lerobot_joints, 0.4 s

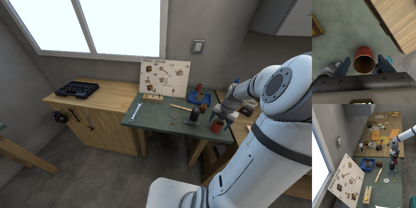R joints 17 11 117 0 53 -161, 468 -122 56, -1 0 -100, -58 -82 1, 77. Torso joints 398. Camera 7 167 558, 74 15 -65, 20 -98 0
{"j1.pos": 16.6, "j2.pos": 10.6, "j3.pos": 116.9, "j4.pos": -0.2, "j5.pos": 52.8, "j6.pos": -161.3, "grip.pos": 70, "t1.pos": 398.5}

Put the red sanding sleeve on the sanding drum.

{"j1.pos": 16.6, "j2.pos": 10.7, "j3.pos": 116.9, "j4.pos": -0.2, "j5.pos": 52.8, "j6.pos": -161.3, "grip.pos": 46, "t1.pos": 398.4}
